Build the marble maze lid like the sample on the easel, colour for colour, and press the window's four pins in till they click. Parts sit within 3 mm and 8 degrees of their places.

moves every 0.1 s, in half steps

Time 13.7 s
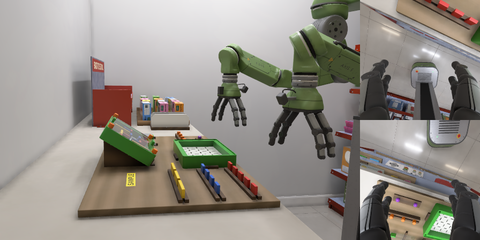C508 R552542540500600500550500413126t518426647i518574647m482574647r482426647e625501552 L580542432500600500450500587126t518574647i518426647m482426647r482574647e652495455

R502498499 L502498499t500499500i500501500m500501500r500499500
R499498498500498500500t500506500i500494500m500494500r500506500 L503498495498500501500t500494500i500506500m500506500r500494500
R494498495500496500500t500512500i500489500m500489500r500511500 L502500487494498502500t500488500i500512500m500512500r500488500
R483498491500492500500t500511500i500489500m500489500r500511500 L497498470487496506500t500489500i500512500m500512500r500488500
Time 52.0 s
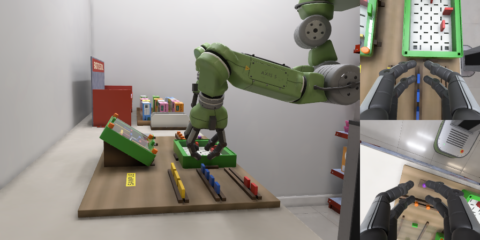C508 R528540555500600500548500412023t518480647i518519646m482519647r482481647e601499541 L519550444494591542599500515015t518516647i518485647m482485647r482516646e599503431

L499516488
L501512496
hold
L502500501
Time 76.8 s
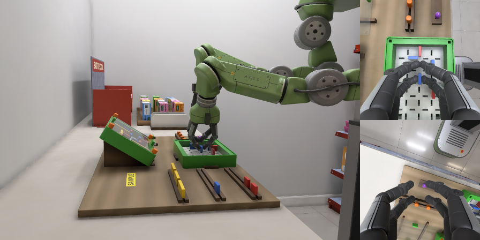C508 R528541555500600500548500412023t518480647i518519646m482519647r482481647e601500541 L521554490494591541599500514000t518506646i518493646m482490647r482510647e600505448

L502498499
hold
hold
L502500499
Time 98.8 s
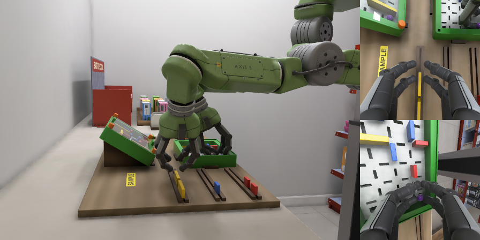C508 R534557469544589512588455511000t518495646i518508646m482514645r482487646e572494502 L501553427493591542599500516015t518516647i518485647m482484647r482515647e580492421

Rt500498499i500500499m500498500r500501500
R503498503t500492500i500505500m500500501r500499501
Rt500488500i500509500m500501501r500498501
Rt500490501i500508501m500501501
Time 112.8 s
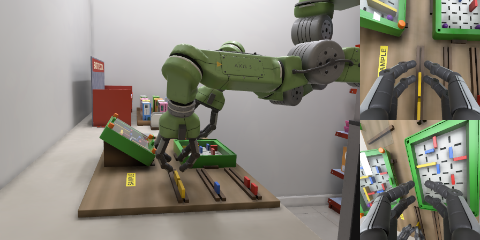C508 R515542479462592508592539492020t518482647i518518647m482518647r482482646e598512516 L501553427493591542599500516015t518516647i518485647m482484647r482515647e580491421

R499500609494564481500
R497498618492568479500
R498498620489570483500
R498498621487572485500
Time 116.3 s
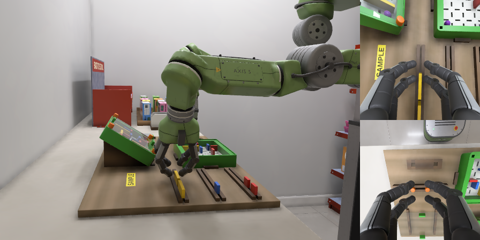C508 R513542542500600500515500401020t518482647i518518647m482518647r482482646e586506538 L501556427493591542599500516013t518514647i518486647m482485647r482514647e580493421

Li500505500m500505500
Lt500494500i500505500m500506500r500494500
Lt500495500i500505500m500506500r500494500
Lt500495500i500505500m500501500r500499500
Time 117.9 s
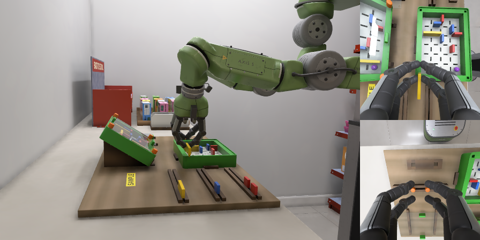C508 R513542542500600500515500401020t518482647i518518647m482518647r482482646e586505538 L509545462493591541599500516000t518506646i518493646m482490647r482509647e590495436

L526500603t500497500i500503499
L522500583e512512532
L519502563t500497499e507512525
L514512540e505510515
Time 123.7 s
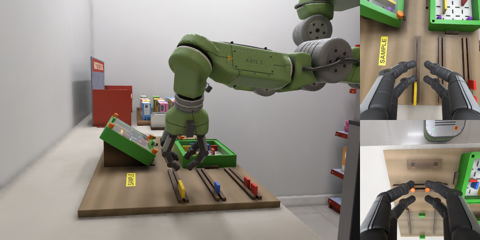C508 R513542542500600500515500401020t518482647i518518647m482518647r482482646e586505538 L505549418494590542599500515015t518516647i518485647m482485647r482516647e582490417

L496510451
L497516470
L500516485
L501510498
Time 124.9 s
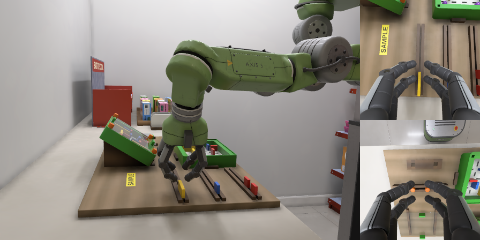C508 R513542542500600500515500401020t518482647i518518647m482518647r482482646e586505538 L504553410493591542599500516015t518516647i518485647m482485647r482516647e580490413

hold
hold
hold
L502502501
L501506502
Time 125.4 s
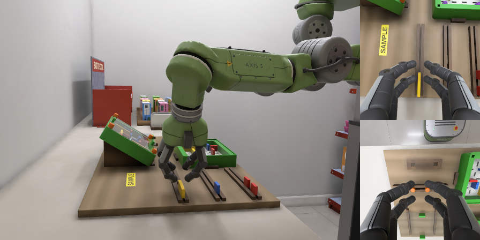C508 R513542542500600500515500401020t518482647i518518647m482518647r482482646e586505538 L504553410493591542599500516015t518516647i518485647m482485647r482516647e580490413

L501510502
L502510501
L502510501
L502506501t500497500i500503500m500503500r500497500
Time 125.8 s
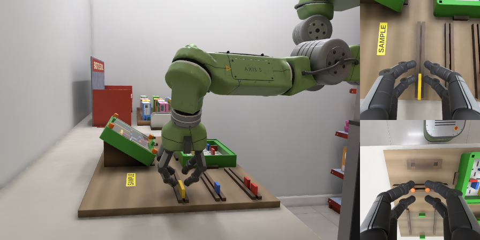C508 R513542542500600500515500401020t518482647i518518647m482518647r482482646e586505538 L504556410493591542599500516015t518515647i518485647m482485647r482516647e580491413

Lt500495500i500505500m500505500r500495500
Lt500495500i500505500m500505500
Lt500495500i500505500m500505500r500495500
Lt500495500i500505500m500505500r500495500
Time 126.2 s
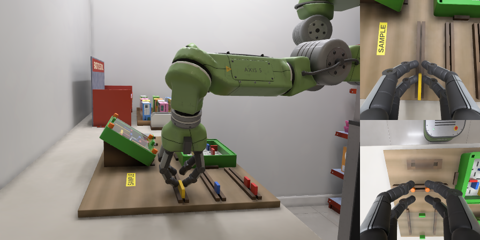C508 R513542542500600500515500401020t518482647i518518647m482518647r482482646e586505538 L504556411493591542599500516003t518509647i518490647m482490647r482511647e580491413

Lt500495500i500505500m500506500r500495500
L502496501t500499500i500501499m500502499r500498499
Re496498499 L504486501t500498498i500505497m500507496r500493496e498502501
L505474503t500494496i500510495m500512494r500488494
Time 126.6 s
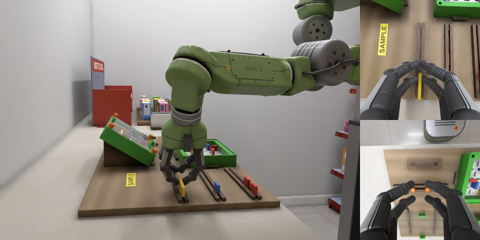C508 R513542542500600500515500401020t518482647i518518647m482518647r482482646e586505538 L504554411493591542599500516000t518507646i518493646m482491647r482510647e580491413

L507458508500494500500t500492496i500512494m500514493r500486493
L507448517500488500500t500496498i500507497m500510496r500490496
L513462531500478500500t500499500i500502499m500505498r500495498
L517480545500468500500
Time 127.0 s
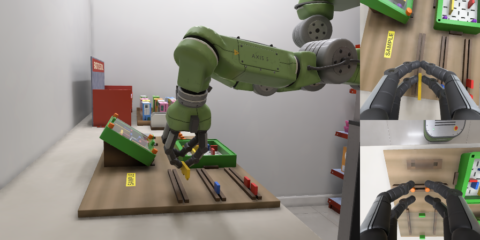C508 R513542542500600500515500401020t518482647i518518647m482518647r482482646e586505538 L505546415488591540596500528000t518507646i518494645m482491647r482510646e584490416

L524494562500454500500t500499499
L528498575502444499500t500498499
L534500586502434499500
L536498594500428500500
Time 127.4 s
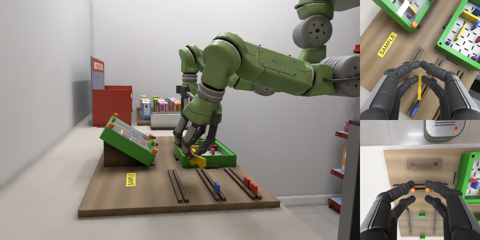C508 R513542542500600500515500401020t518482647i518518647m482518647r482482646e586505538 L510545430473591533578501562000t518507646i518494646m482491647r482510646e601498428

L539500595502428499500
L538500593502428499500
L539502591502428499500
L538502587502430499500
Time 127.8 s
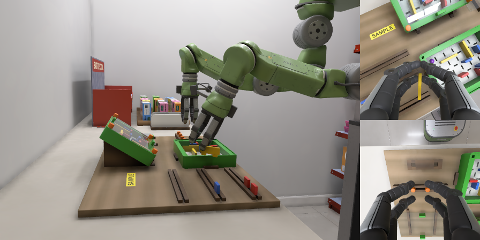C508 R513542542500600500515500401020t518482647i518518647m482518647r482482646e586505538 L518545452459591511528501596000t518507646i518494646m482491647r482510646e618501439

L535502577502436499500
L530500566502444499500
L524502551500458500500
L518504539500470500500
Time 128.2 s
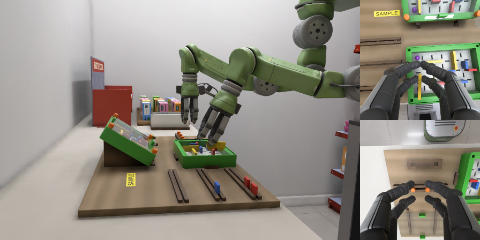C508 R513542542500600500515500401020t518482647i518518647m482518647r482482646e586505538 L524545465457590495491501600000t518507646i518494646m482491647r482510646e623502444

L513512521502482499500
L507518508502490499500
L505518503
L504512499
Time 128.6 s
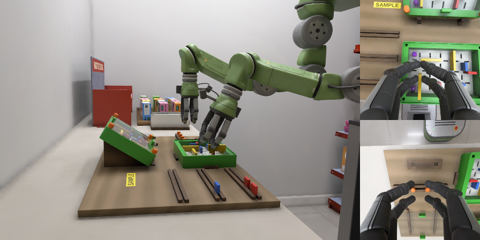C508 R513542542500600500515500401020t518482647i518518647m482518647r482482646e586505538 L525549467458591493484500599000t518507646i518494646m482491647r482510646e623503446

hold
hold
hold
L502500499
hold
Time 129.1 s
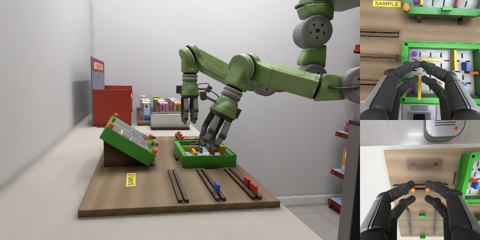C508 R513542542500600500515500401020t518482647i518518647m482518647r482482646e586505538 L525549467458591493484500599000t518507646i518494646m482491647r482510646e623503446

hold
L502498499
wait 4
L501498498
hold
hold
hold
L503502497
L505504496e500508500
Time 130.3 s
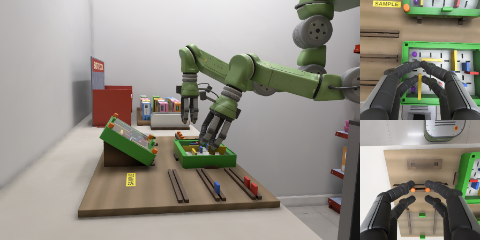C508 R513542542500600500515500401020t518482647i518518647m482518647r482482646e586505538 L524550467458591493484500599000t518507646i518494646m482491647r482510646e623503445

L505508496
L504512499
L502514499
L502514499
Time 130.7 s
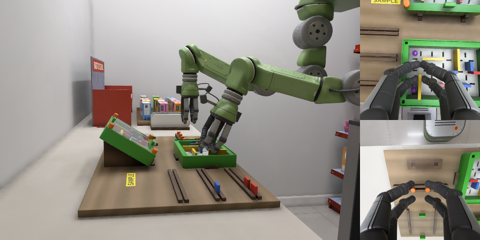C508 R513542542500600500515500401020t518482647i518518647m482518647r482482646e586505538 L525552467458591493484500599000t518507646i518494646m482491647r482510646e624505445

L502510499
L502506499
hold
hold
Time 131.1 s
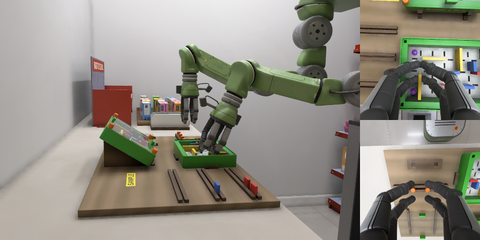C508 R513542542500600500515500401020t518482647i518518647m482518647r482482646e586505538 L525554467458591493484500599000t518507646i518494646m482491647r482510646e624506445

hold
L502500499
L502502499
Lt500501500i500500499m500503499r500497499
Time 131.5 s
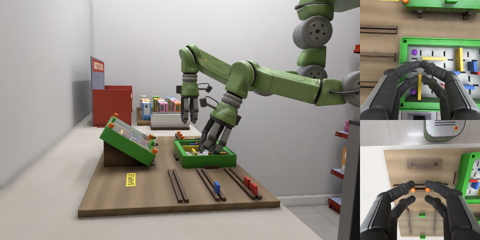C508 R513542542500600500515500401020t518482647i518518647m482518647r482482646e586505538 L525555467458591493484500599000t518507646i518494646m482491647r482510646e624506445

Lt500504500i500496500m500499499r500501499
Lt500507501i500493501m500496500r500504500
Lm500495500
hold
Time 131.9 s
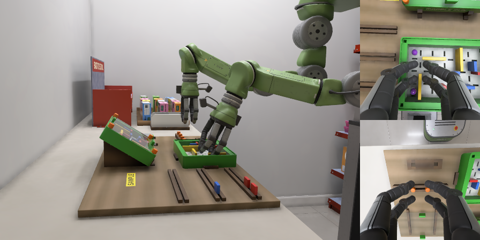C508 R513542542500600500515500401020t518482647i518518647m482518647r482482646e586505538 L525555467458591493484500599010t518513647i518488646m482487647r482513646e624506445

L504496499m500498500
L504488499
L502478499t500502500i500498500m500498500r500502500
L502472499
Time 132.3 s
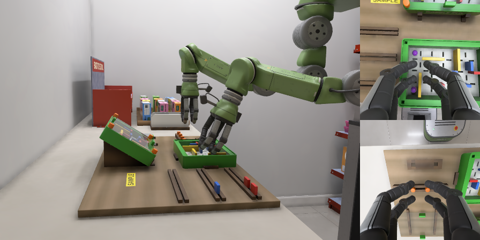C508 R513542542500600500515500401020t518482647i518518647m482518647r482482646e586505538 L525551467458591493484500599013t518515647i518486646m482485647r482515646e624505445

L501472498i500498500m500499500
L500482492500504500500
L497492484500512500500
L495498470500522500500
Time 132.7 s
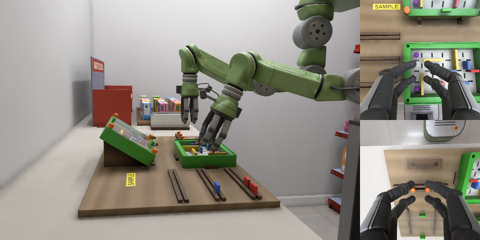C508 R513543542500600500515500401020t518482647i518518647m482518647r482482646e586505538 L524548465458591496491500600015t518516647i518485646m482484647r482516647e624504445

L491500455500534500500
L489500441500546500500
L487500427500556500500
L489500414500566500500
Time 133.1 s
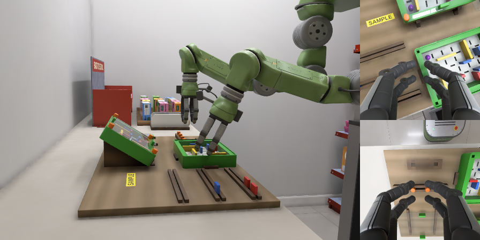C508 R513542542500600500515500401020t518482647i518518647m482518647r482482646e586505538 L522549453459591509521500598015t518516647i518485646m482484647r482516647e623505440

L491498407500572500500
L494498404498574501500
L499498404499574502500
L505498405500574500500
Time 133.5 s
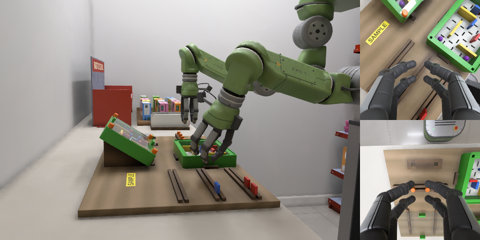C508 R513542542500600500515500401020t518482647i518518647m482518647r482482646e586505538 L521549431471590532574500567015t518516647i518485646m482484647r482516647e614503432

L510498405500570500500
L510498414498564501500
L512500428498554501500
L513498446498542501500
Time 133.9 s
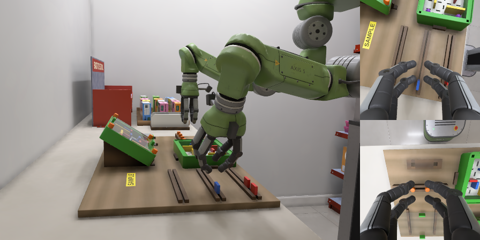C508 R513542542500600500515500401020t518482647i518518647m482518647r482482646e586505538 L523549415486590540595500531015t518516647i518484646m482484647r482516647e602498421

L513502461500532500500
L510510476500518500500
L505516490498508501500
L503516497
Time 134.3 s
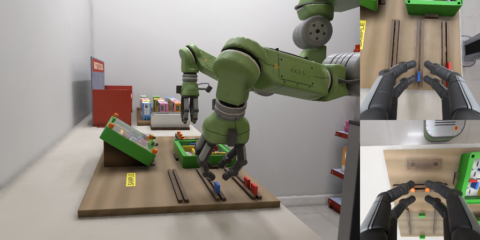C508 R513542542500600500515500401020t518482647i518518647m482518647r482482646e586505538 L525551409493591542599500515015t518516647i518484646m482484647r482516647e598497417

L500510500
L501504502
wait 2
Le493534496
Le493532496
Le493532496
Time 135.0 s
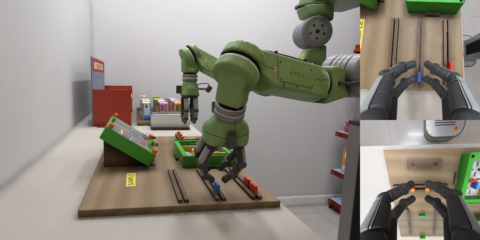C508 R513542542500600500515500401020t518482647i518518647m482518647r482482646e586505538 L524553409493591542599501516015t518516647i518484646m482484647r482516647e598498417

Le493532496
Le493532496
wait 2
L501502502
L501506502
L501510502
L501512502
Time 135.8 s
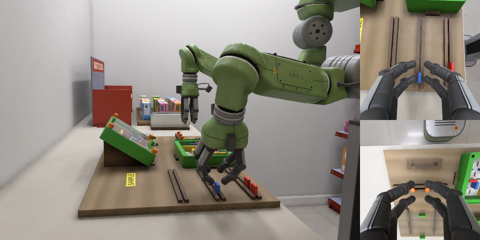C508 R513542542500600500515500401020t518482647i518518647m482518647r482482646e586505538 L524554409493591542599500516015t518516647i518484646m482484647r482516647e598499417

L501510502
L502506501t500497500i500502500m500503500r500497500
L502502501500500500500t500495500i500505500m500505500r500495500
Lt500495500m500505500
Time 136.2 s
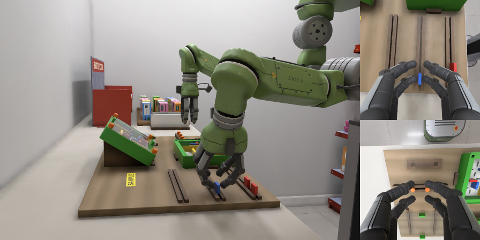C508 R513542542500600500515500401020t518482647i518518647m482518647r482482646e586505538 L524556409493591542599500516011t518513647i518486646m482486647r482514647e598499417

Lt500495500i500505500m500505500r500495500
Lt500495500i500505500m500505500r500495500
Lt500495500i500505500m500505500r500495500
L502496499t500495500i500505500m500500499r500500499
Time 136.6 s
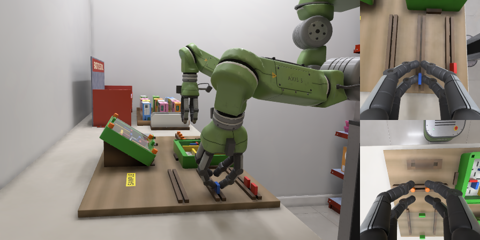C508 R513542542500600500515500401020t518482647i518518647m482518647r482482646e586505538 L524556409493591542599500516000t518507647i518492647m482490647r482510647e598499417

L502486499t500499499i500502499m500504498r500496498
L502472501t500496498i500507497m500509496r500491496
L503458510500494500500t500498498i500504498m500507498r500493498
L502450520500488500500i500504498m500507498
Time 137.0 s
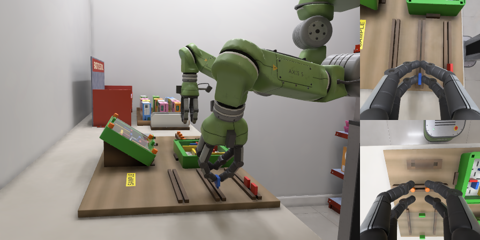C508 R513542542500600500515500401020t518482647i518518647m482518647r482482646e586505538 L524552409493591542599500516000t518506646i518493646m482491647r482510647e599497417

L502462535500478500500i500503498
L503482553500466500500
Re498498501 L503494572500454500500e544530543
L501496587502444499500
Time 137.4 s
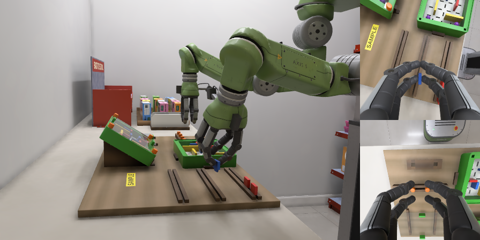C508 R513542542500600500515500401020t518482647i518518647m482518647r482482646e586505538 L524546418484591539593501537000t518506646i518493646m482491647r482510647e606498425

L500498600502436499500
L500498606500430500500
L503498608501428502500
L505498607502426501500
